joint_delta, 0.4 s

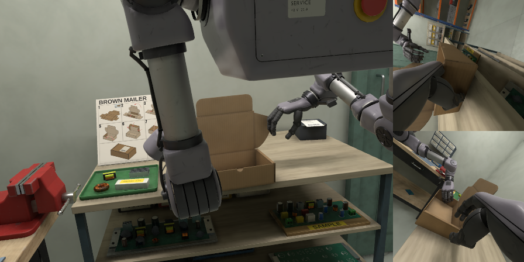R joints 11 19 108 76 -94 -61, 452 -180 990, 6 34 -94, 11 93 35, 37, tips 15 21 124, 23 73 125, 5 73 125, -13 73 121, -34 73 109. L joints -6 -6 109 40 -76 -112, 444 113 871, 60 -11 -79, 12 99 -4, 4, tips 17 -40 122, 22 -59 125, 5 -59 125, -12 -58 121, -31 -61 109. Torso joints 556. Base. Camera -448 237 1268, 96 -13 -25, -16 -98 -8

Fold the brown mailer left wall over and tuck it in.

R500546482572544504525t500487500i501513500m500513500r499513500l498511500 L500499498499504497496t501483493i499513495m500505498r500502499l500500500 B500500500
